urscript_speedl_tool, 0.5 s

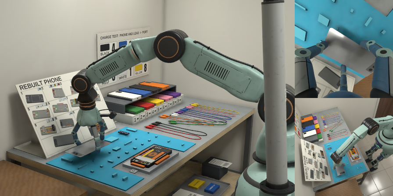R -199 563 1411, 8 99 13, -56 15 -81, 90, tips 0 -53 147, 48 26 146, -45 24 147. Base. Camera 614, 0 26 96, 100 -1 0

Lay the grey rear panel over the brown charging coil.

speedl(in_tool([0.191, -0.120, 0.016, -0.01, 0.00, -0.02]), a=5)
rq_move(120)
set_thumb([0.000, 0.000, 0.000])
set_index([0.000, 0.000, 0.000])
set_middle([0.000, 0.000, 0.000])
set_base([0.000, 0.000, 0.000])
